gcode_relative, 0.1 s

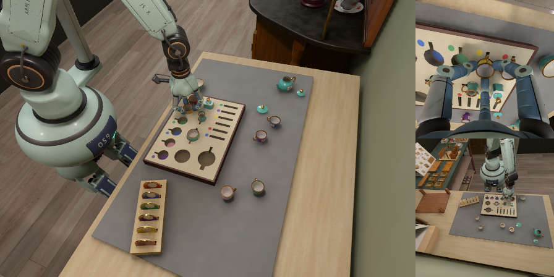R 324 179 56, -1 0 -100, 34 94 0, 30, tips 0 -23 146, 21 12 146, -19 12 146. Base. Camera 660 -344 682, -28 53 -80, 93 36 -8

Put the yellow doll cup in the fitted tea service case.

G91 G1 X-0.1 Y0.0 Z-0.5 A0.0 B0.0 C0.0 S15.6
